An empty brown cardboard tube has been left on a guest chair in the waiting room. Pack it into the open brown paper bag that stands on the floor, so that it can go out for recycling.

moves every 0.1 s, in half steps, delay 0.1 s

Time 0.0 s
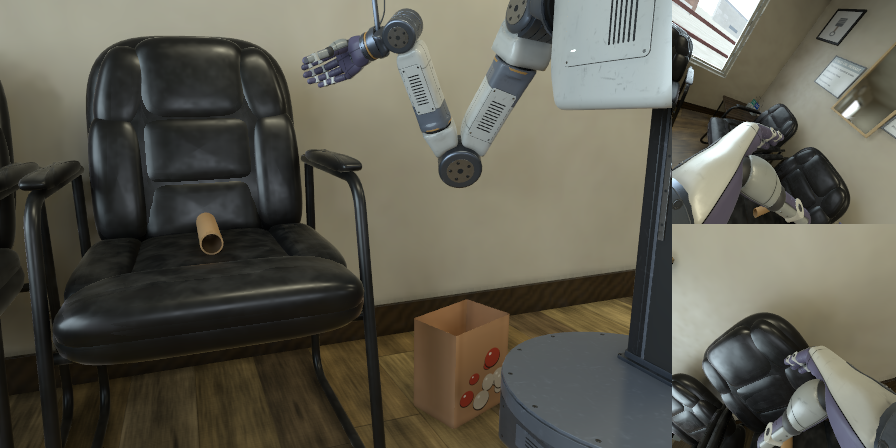C512 R488471536405530492494507600096t515488623i521606624m504606625r487607622l472604602e573526537 L490398394487522597599505512096t515512623i521394624m504394625r487393622l472396602e559463350

hold
R485504492504496500500
R460512478513492498500
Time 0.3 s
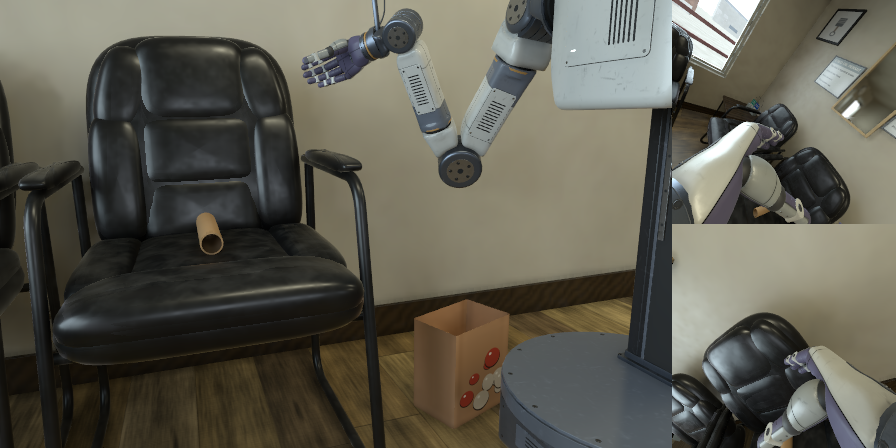C512 R488471535405530492494507600096t515488623i521606624m504606625r487607622l472604602e573526537 L490398394487522597599505512096t515512623i521394624m504394625r487393622l472396602e559463350

R437522464521486494500e488490511
R421528455528482493500e484484517
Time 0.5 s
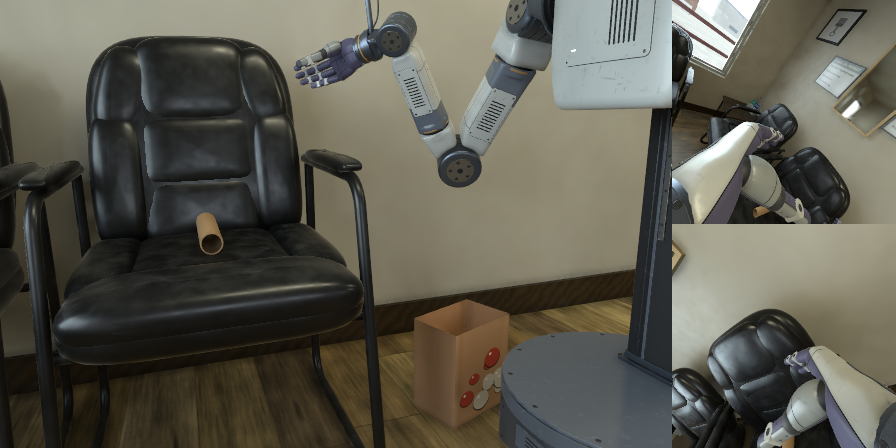C512 R483473533406532490490501599096t515488623i521606624m504606625r487607622l472604602e572526537 L490398395487522597599505512096t515512623i521394624m504394625r487393622l472396602e559463350

R418532452530478494500e482482518
R418532454531478495500e479482517
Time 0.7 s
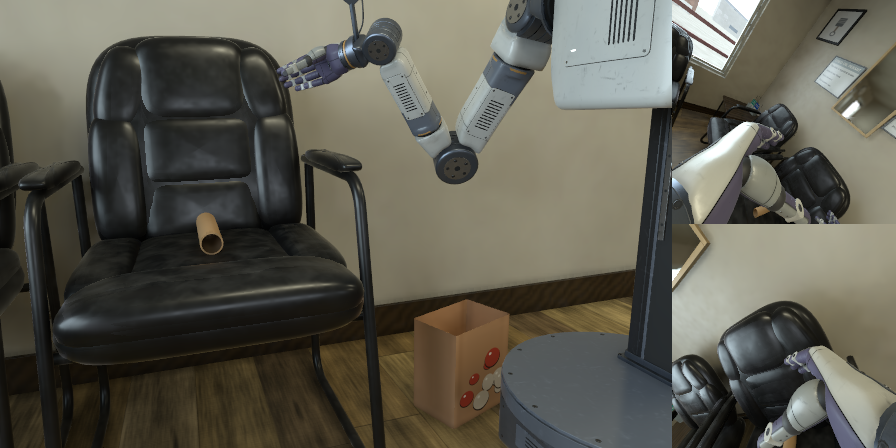C512 R474476527407536487483491598096t515488623i521606624m504606625r487607622l472604602e570524539 L490398395487522597599505512096t515512623i521394624m504394625r487393622l472396602e559463350

R419532458531476495500e478480518
R422532461531476495500e478478518
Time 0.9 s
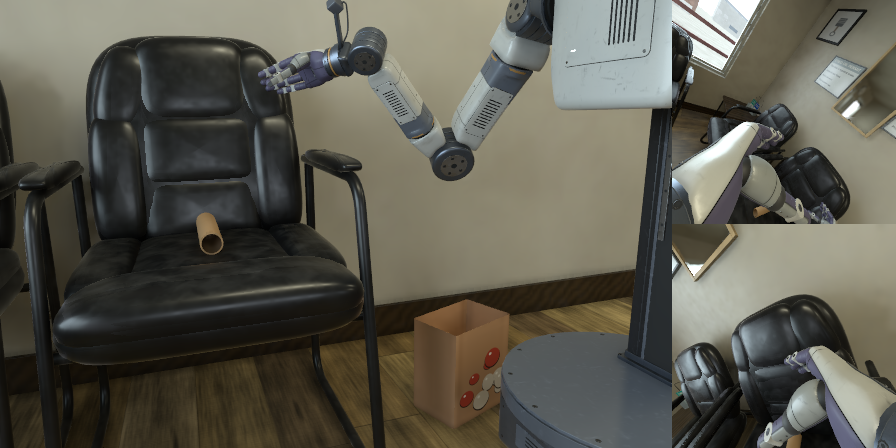C512 R465480523409539484475480595096t515488623i521606624m504606625r487607622l472604602e568522540 L490398394487522597599505512096t515512623i521394624m504394625r487393622l472396602e559463350

R427530463532476497500e478476518
R432528467530476498500e478474518
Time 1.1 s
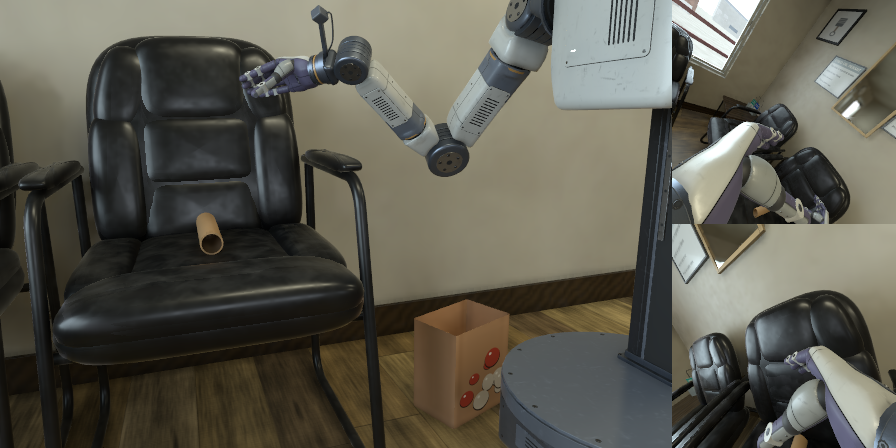C512 R457483519412543481466470589096t515488623i521606624m504606625r487607622l472604602e566520542 L490398395487522597599505512096t515512623i521394624m504394625r487393622l472396602e559463350

R434528471530474496500e479474520
R437528473530472496500e477472521
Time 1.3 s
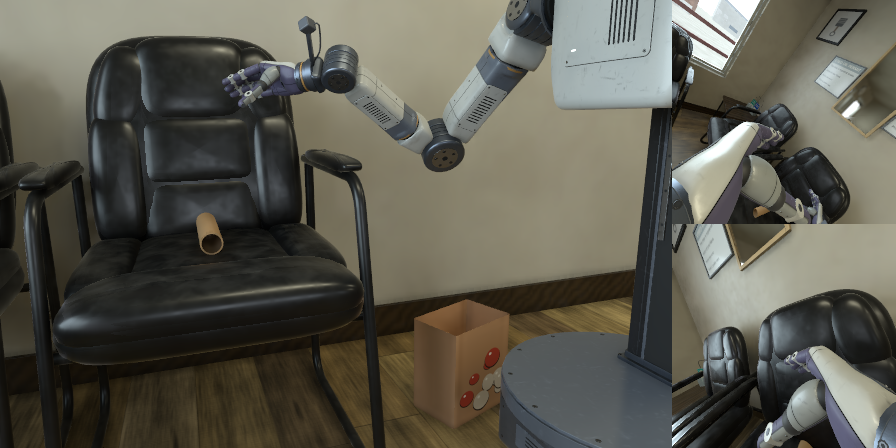C512 R450486515414546478458461582096t515488623i521606624m504606625r487607622l472604602e563517544 L490398394487522597599505512096t515512623i521394624m504394625r487393622l472396602e559463350

R441526476529472499500e477470521
R444524479529472499500e477466521
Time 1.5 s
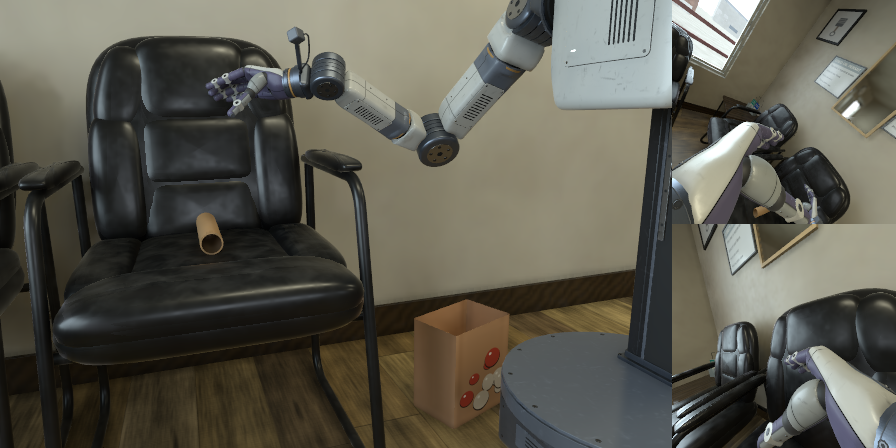C512 R443489512417550475450453572096t515488623i521606624m504606625r487607622l472604602e560514546 L490398394487522597599505512096t515512623i521394624m504394625r487393622l472396602e559463350

R449522479526472498500e477464521
R451522482526470498500
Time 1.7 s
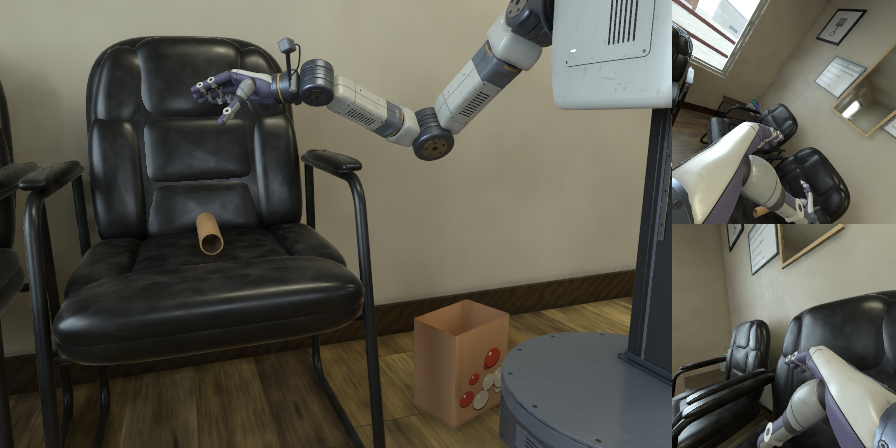C512 R438492510420553472443446562096t515488623i521606624m504606625r487607622l472604602e558511548 L490398395487522597599505512096t515512623i521394624m504394625r487393622l472396602e559463350

R453522483527470500500
R457522486527470500500
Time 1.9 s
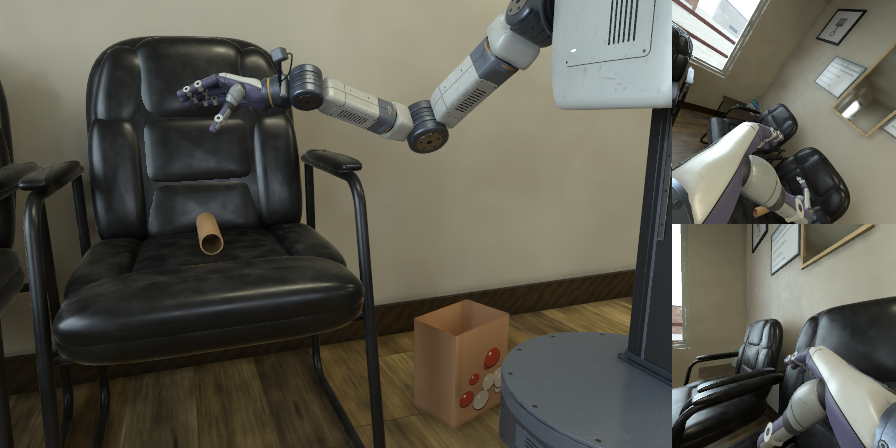C512 R433495508424557469436442550096t515488623i521606624m504606625r487607622l472604602e555506550 L490398394487522597599505512096t515512623i521394624m504394625r487393622l472396602e559463350

R462524486526470498500
R464528487524470499500
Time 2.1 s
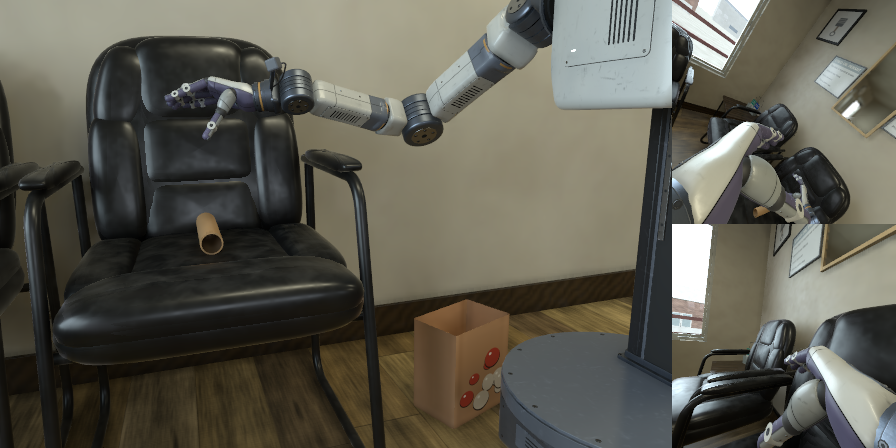C512 R428497506427560466431437537096t515488623i521606624m504606625r487607622l472604602e552502552 L490398394487522597599505512096t515512623i521394624m504394625r487393622l472396602e559463350

R468532485524470499500
R471536483526470498500t500501500i500499500m500499500r500499500l500499500
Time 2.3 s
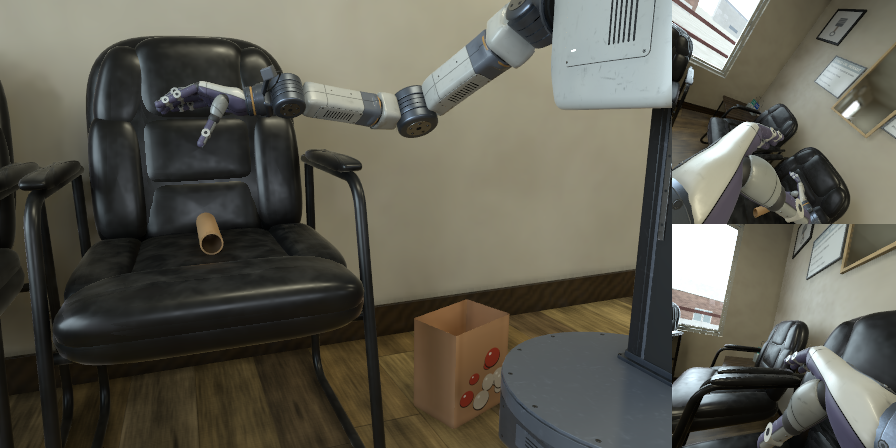C512 R425501504432564464427435523096t515488623i521606624m504606625r487607622l472604602e549498553 L490398395487522597599505512096t515512623i521394624m504394625r487393622l472396602e559463350

R475536481528470497500t500504501i500498501r500498500l500499501
R478538479527472495500t500512503i500493502m500494500r500496500l500497502
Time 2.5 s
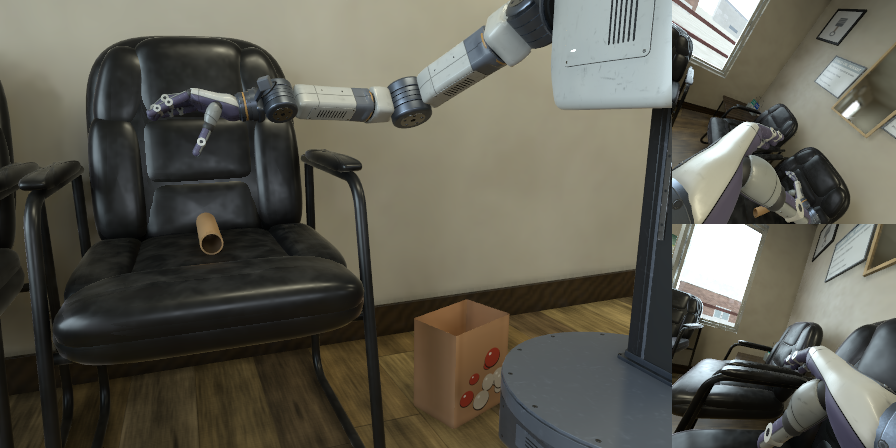C512 R422505502436568463425434509096t515489623i521605624m504606625r487606622l472603603e546492554 L490398395487522597599505512096t515512623i521394624m504394625r487393622l472396602e559463350

R485536474529476492500t500503501i500497501m500496500
R494534470533482490500t500501500i500498500m500499500r500499500l500501500
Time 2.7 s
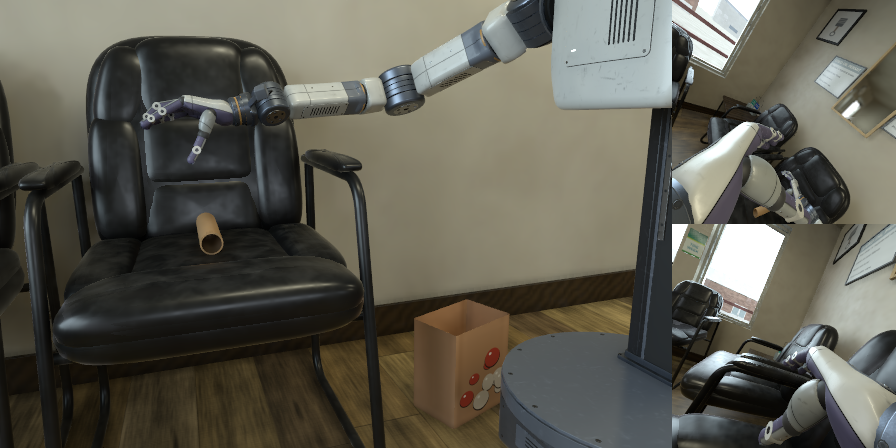C512 R420509500441573464424436494092t515495625i521601626m504603625r488603622l472602603e542485554 L490398395487522597599505512096t515512623i521394624m504394625r487393622l472396602e559463350

R502528468534488487500t500499500m500500501r500497500l500498501
R507524465534492483500t500507501i500497501m500498500r500495500l500496502
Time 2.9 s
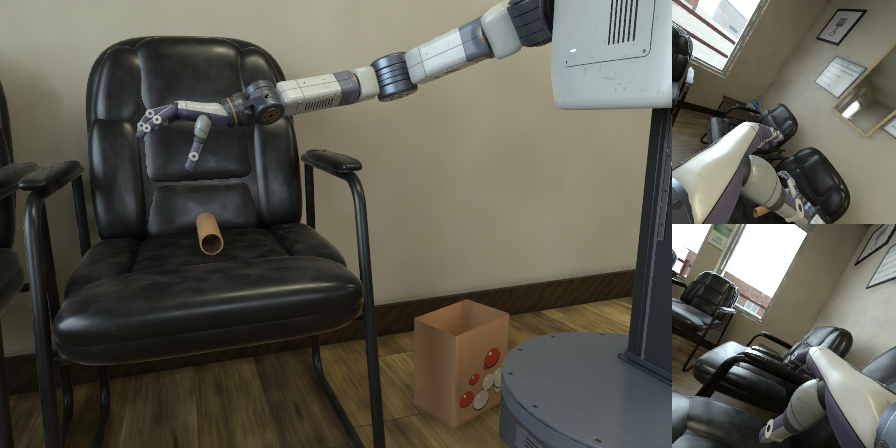C512 R420513497446579470422440482092t515494625i521600626m504602625r488603622l472602604e537478553 L490398394487522597599505512096t515512623i521394624m504394625r487393622l472396602e559463350

R513516464534498483500t500503500i500496500m500496500e470438480
R520514463536502482500i500495500r500496500l500498501e472448476
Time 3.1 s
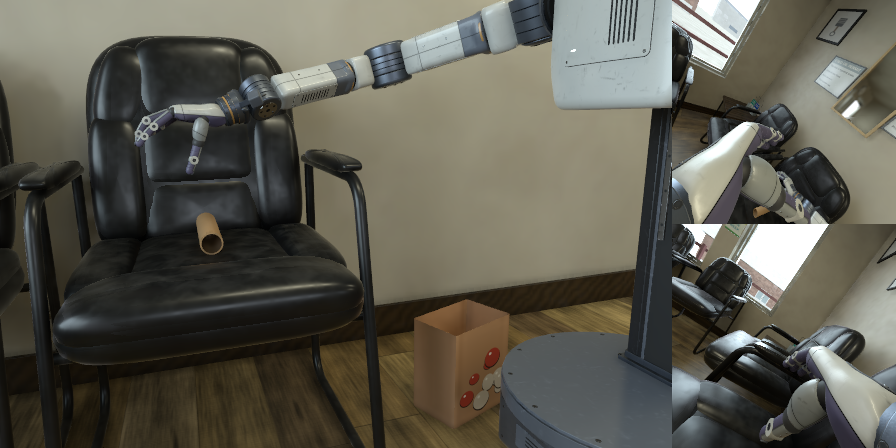C512 R420515494452585479419448474087t515498626i521599626m504601626r488599622l472597606e534471551 L490398395487522597599505512096t515512623i521394624m504394625r487393622l472396602e559463350

R524512463536504482500t500500499i500498499m500495500r500496500l500499501e475462472
R525510465536506482500t500502500i500497500r500496500l500498501
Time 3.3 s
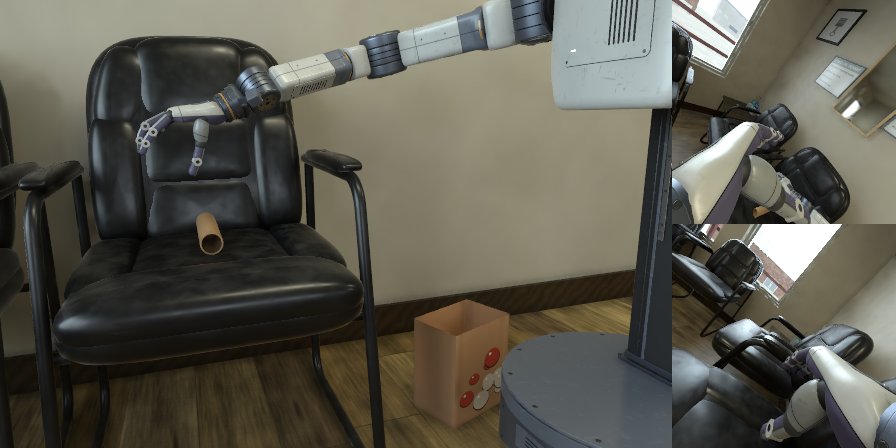C512 R423516490457590491416457469085t515498625i521595626m504599626r488597622l472596607e531465549 L490398394487522597599505512096t515512623i521394624m504394625r487393622l472396602e559463350

R527510464536506482500t500503500i500496500m500495500r500496500l500498501
R531512464536508482500t500499500i500499500m500500499r500496500l500497501
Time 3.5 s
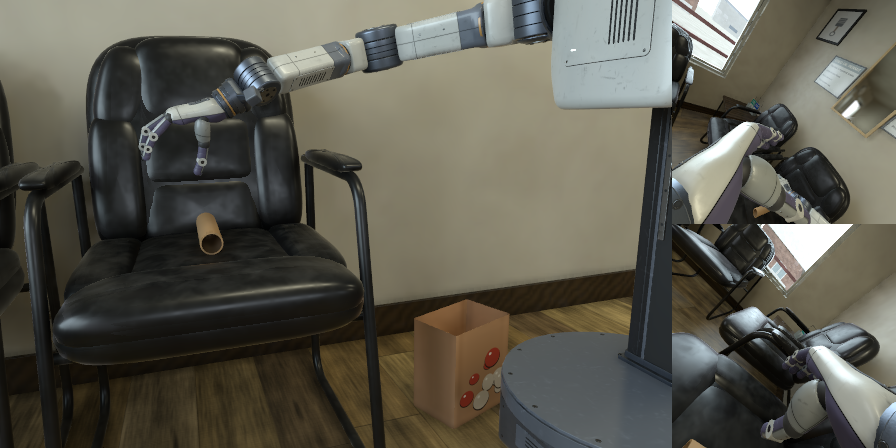C512 R426518487463593504412467466081t515499625i521594626m504596625r488594622l472595607e528462546 L490397395487522597599505512096t515512623i521394624m504394625r487393622l472396602e559463350

R535516467535510485500t500509501i500496501m500498500r500496500l500497501
R537522470536512486500t500503500i500497500m500495500
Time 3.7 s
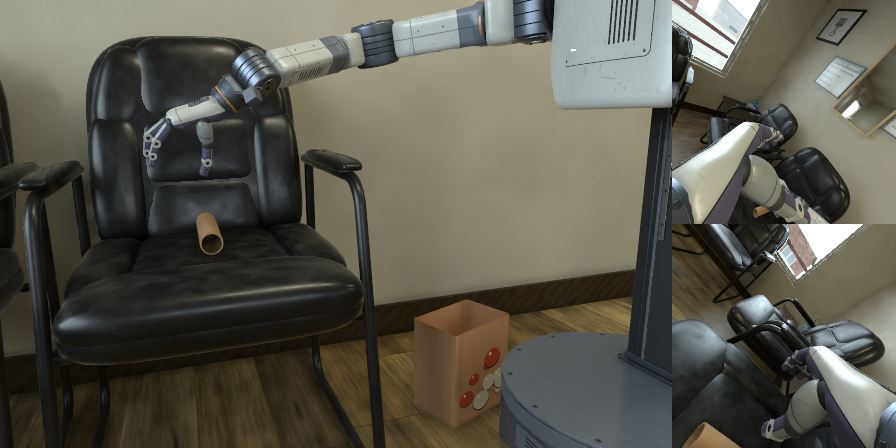C512 R429519484469594517409477465079t515499625i521593626m504595625r488592622l472593608e526460541 L490398394487522597599505512096t515512623i521394624m504394625r487393622l472396602e559463350

R539534476537512488500t500501499
R538546478536512491500t500499499
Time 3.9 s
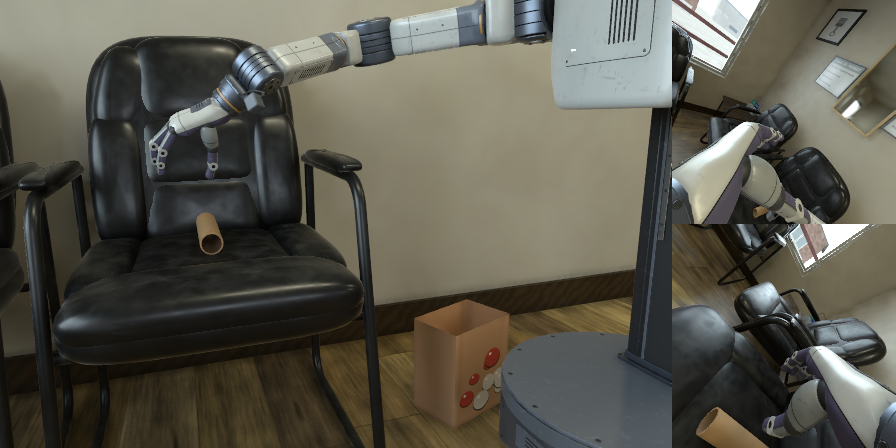C512 R433522482475592530407486466071t515504625i521590626m504591625r488590622l472592608e523460537 L490398395487522597599505512096t515512623i521394624m504394625r487393622l472396602e559463350

R532558488530510494500t500502500
R521562498522506495500t500515500i500493500m500495500e486518460
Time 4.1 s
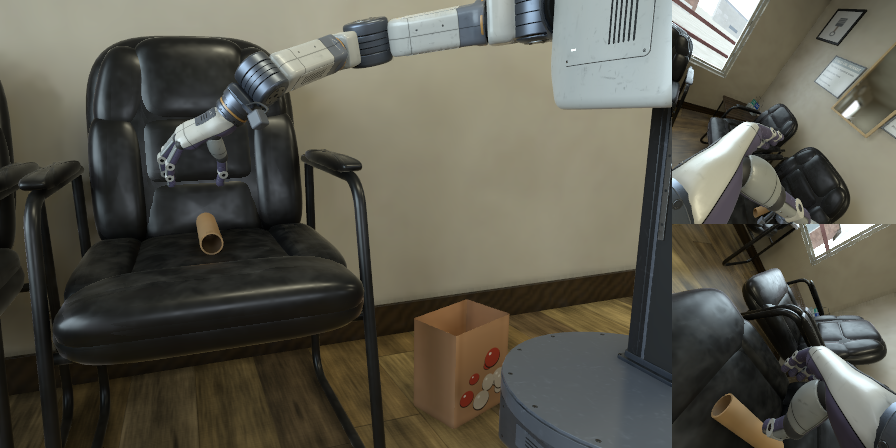C512 R438527480479588543405493469072t515503624i521589626m504590625r488590622l472592608e521461531 L490398394487522597599505512096t515512623i521394624m504394625r487393622l472396602e559463350

R512548505514504497500t500501500i500501500m500499500
R504520503i500502500m500501500l500499500
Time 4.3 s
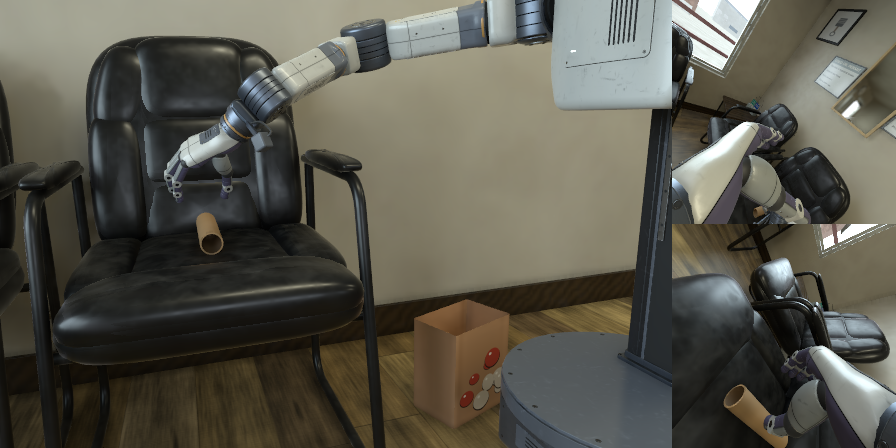C512 R440533481481585549405496470061t515511625i521586626m504587625r488590622l472592608e520463527 L490398394487522597599505512096t515512623i521394624m504394625r487393622l472396602e559463350

hold
hold
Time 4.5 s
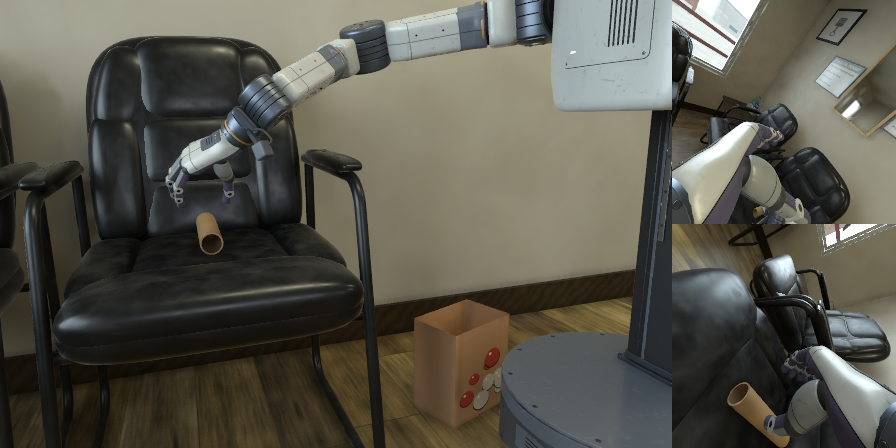C512 R440534481482584551404497471068t515506625i521589626m504589625r488590622l472591608e519464526 L490398394487522597599505512096t515512623i521394624m504394625r487393622l472396602e559463350

R501504502l500501500
R497526508
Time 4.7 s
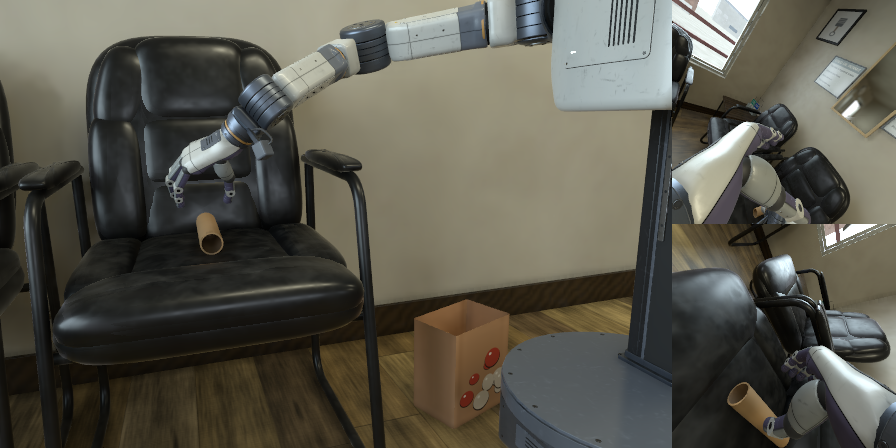C512 R440534481482584550404497471070t515505625i521590626m504589625r488590622l472591608e519464526 L490397395487522597599505512096t515512623i521394624m504394625r487393622l472396602e559463350

R496548515
R496562520
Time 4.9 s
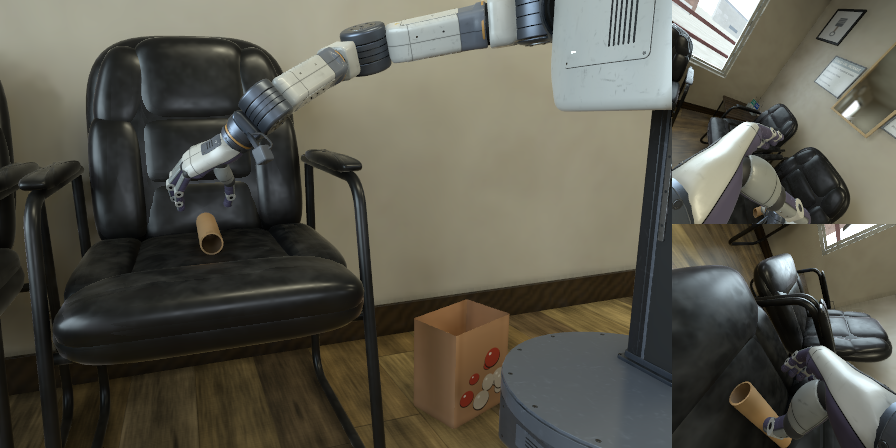C512 R440538482482584550404497471070t515505625i521590626m504589625r488590622l472592608e519465526 L490398394487522597599505512096t515512623i521394624m504394625r487393622l472396602e559463350

R495564521
R496558518
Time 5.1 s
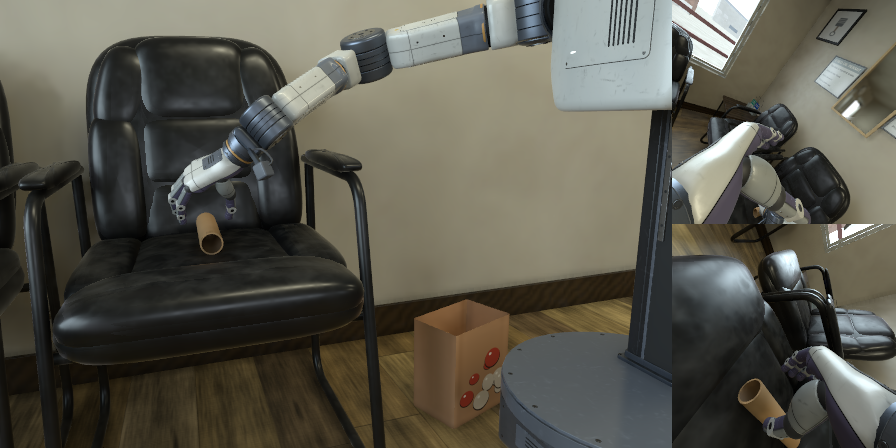C512 R439545484482584550404497471070t515505625i521590626m504589625r488590622l472592608e520468525 L490398395487522597599505512096t515512623i521394624m504394625r487393622l472396602e559463350

R495550516500500500500t500504500i500496500m500496500r500496500l500496501
R496542513e501516488
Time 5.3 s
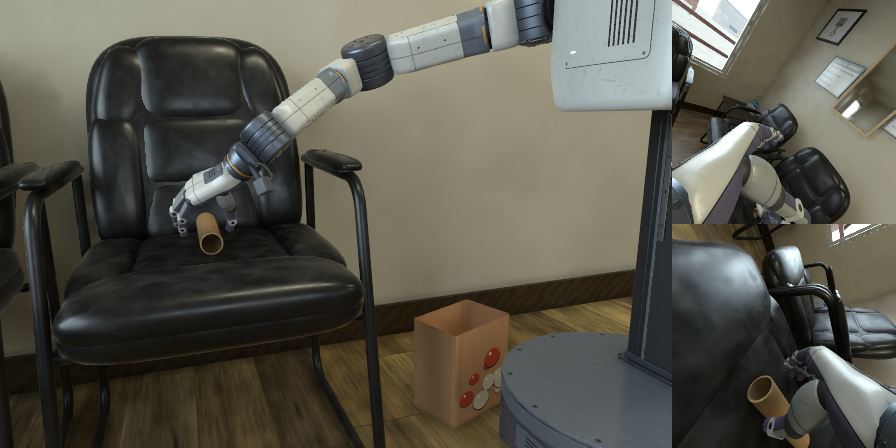C512 R439551486482584551404497471070t515505625i521589626m504589625r488590622l472592608e520472525 L490398395487522597599505512096t515512623i521394624m504394625r487393622l472396602e559463350

R496532511t500503500
R498518505t500504500
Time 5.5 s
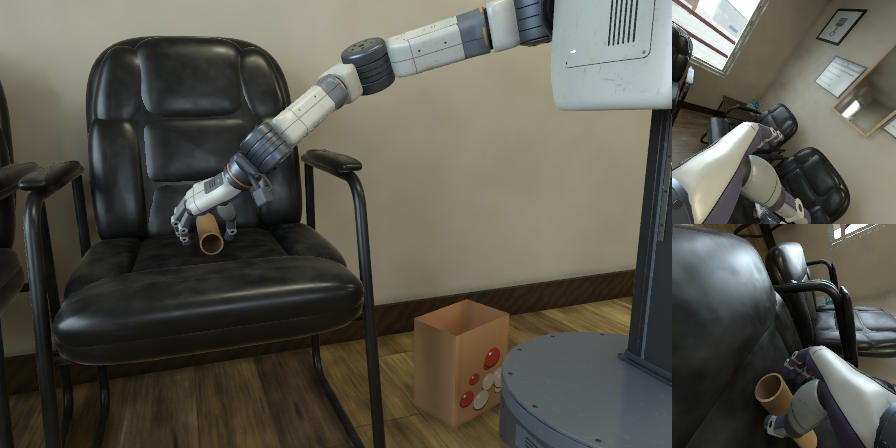C512 R438555487482584550404497471063t515508625i521586626m504586625r488586622l472588609e520474524 L490397395487522597599505512096t515512623i521394624m504394625r487393622l472396602e559463350

Rt500499500i500501500
R499500498500500500500t500504500i500498500m500498500
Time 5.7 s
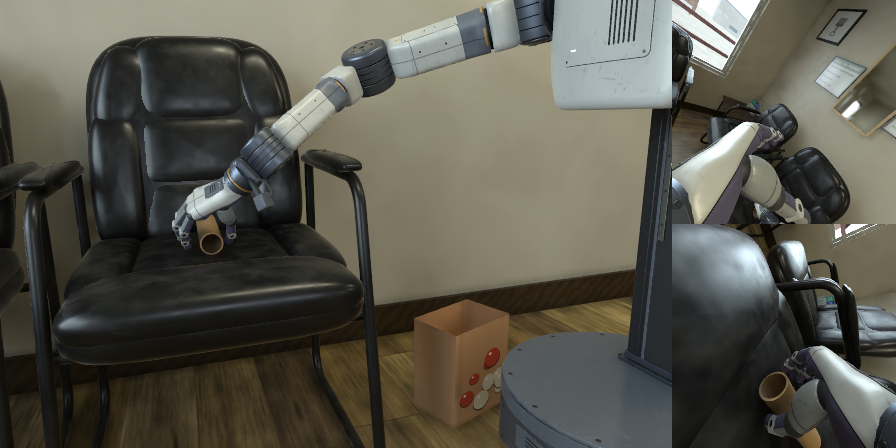C512 R438556488482584551404497471061t515509625i521586626m504585625r488586622l472588609e521475523 L490398394487522597599505512096t515512623i521394624m504394625r487393622l472396602e559463350

Rt500504500i500496500m500495500r500495500l500495500
Rm500495500
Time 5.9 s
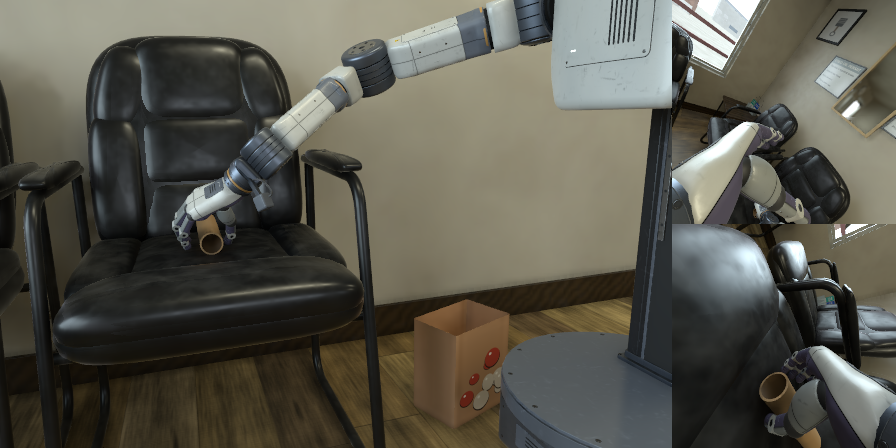C512 R438556488482584551404497471060t515510625i521585626m504584625r488586622l472588609e521475523 L490398394487522597599505512096t515512623i521394624m504394625r487393622l472396602e559463350

Rt500504500i500496500m500495500r500495500l500496500
Rt500504500i500496500m500495500r500495500l500495500
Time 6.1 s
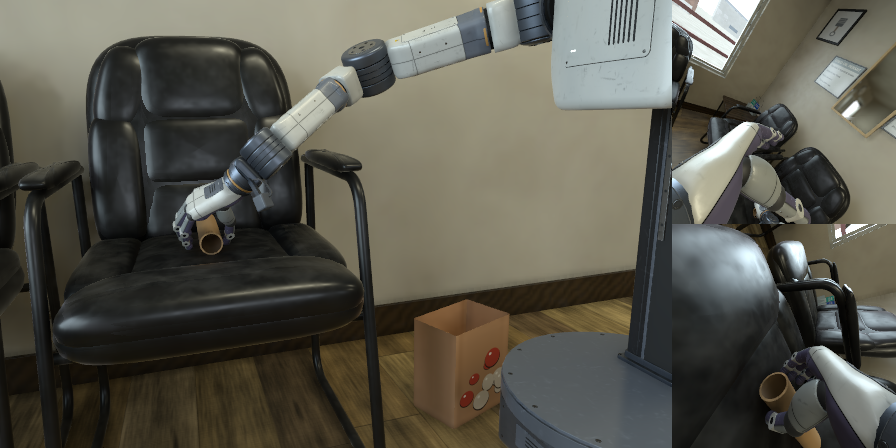C512 R438556488482584551404497471054t515513625i521582626m504581625r488582622l472583609e521475523 L490398394487522597599505512096t515512623i521394624m504394625r487393622l472396602e559463350

Ri500495500m500495500r500495500l500495500
Rt500504500i500495500m500495500r500495500l500495500
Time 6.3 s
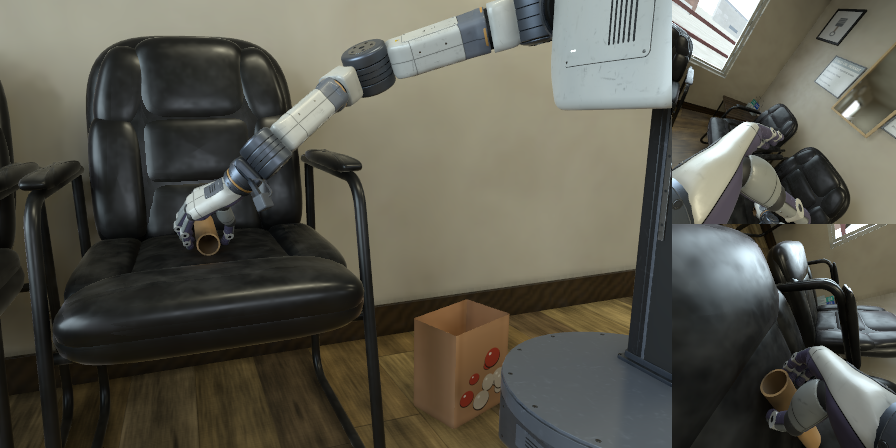C512 R438556488482584551404497471048t515515625i521580626m504578625r488579622l472580609e521475523 L490398394487522597599505512096t515512623i521394624m504394625r487393622l472396602e559463350

Rt500504500i500495500m500495500r500495500l500495500
Rt500504500i500494500m500495500r500495500l500495500
